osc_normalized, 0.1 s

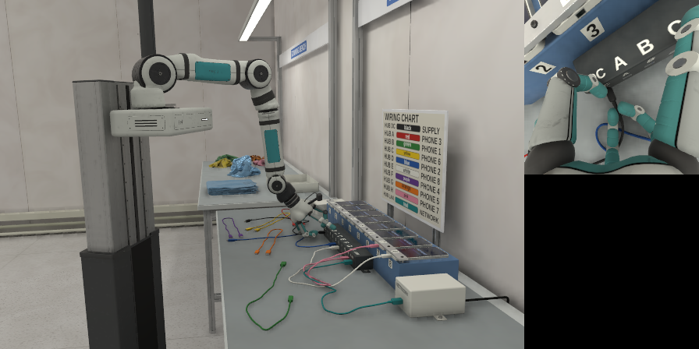R 521 367 874, 61 21 -77, -68 -37 -63, 26, tips 0 -24 132, 113 -37 129, 10 15 128, -10 18 130, -113 -37 129. Base. Camera 770 -1275 1366, -27 95 -16, 96 27 -3

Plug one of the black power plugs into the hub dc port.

[0.003, 0.000, 0.007, 0.000, 0.000, 0.000, 0.48, 0.000, -0.009, 0.000, 0.000, 0.000, 0.000, 0.007, 0.011, 0.003, -0.007, 0.009, -0.001, 0.000, 0.000, 0.000, -0.002, -0.001, 0.000]
